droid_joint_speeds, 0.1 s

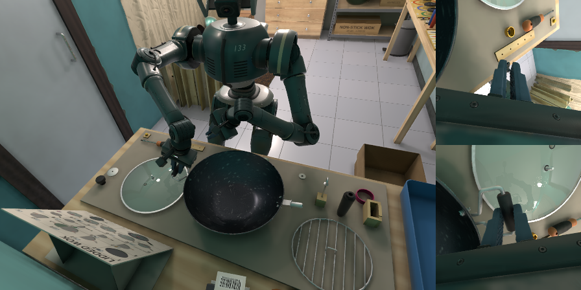R joints 105 -3 -125 63 -69 83 -123, 529 -47 110, 0 -32 -95, 1 -95 32, 17. L joints 34 26 -35 124 -107 90 36, 359 11 144, -1 -69 -73, -50 -63 60, 7. Torso joints 350. Base. Camera 951 367 748, -63 -35 -69, -39 91 -10

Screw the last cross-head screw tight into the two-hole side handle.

[0.00, 0.00, 0.00, 0.00, 0.00, 0.00, 0.00, 1.00, -0.12, -0.01, 0.47, -0.61, 0.39, -0.13, 0.87, 0.94, 0.000, 0.000, 0.000, 0.00]
